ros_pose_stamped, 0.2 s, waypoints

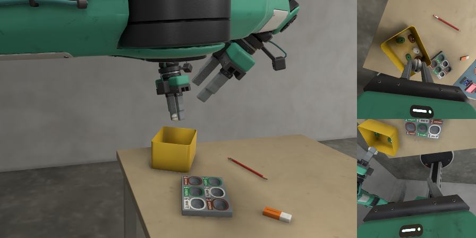R 631 -204 292, -42 47 -78, -35 -87 -35, 58. L 718 40 155, 10 -22 -97, 17 -96 24, 25. Camera 259 -738 404, 49 83 -28, 86 -50 4
right_pose: {position: {x: 0.6314, y: -0.2035, z: 0.2921}, orientation: {x: -0.934, y: 0.127, z: 0.252, w: 0.219}}
right_gripper: {position: 0.0576}
left_pose: {position: {x: 0.7184, y: 0.0396, z: 0.1547}, orientation: {x: 0.988, y: 0.093, z: 0.041, w: 0.116}}
left_gripper: {position: 0.0252}

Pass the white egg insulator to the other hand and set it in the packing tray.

right_pose: {position: {x: 0.6372, y: -0.1905, z: 0.2789}, orientation: {x: -0.905, y: 0.156, z: 0.299, w: 0.258}}
left_pose: {position: {x: 0.7114, y: 0.0276, z: 0.1600}, orientation: {x: 0.976, y: 0.088, z: 0.063, w: 0.191}}
left_gripper: {position: 0.0000}
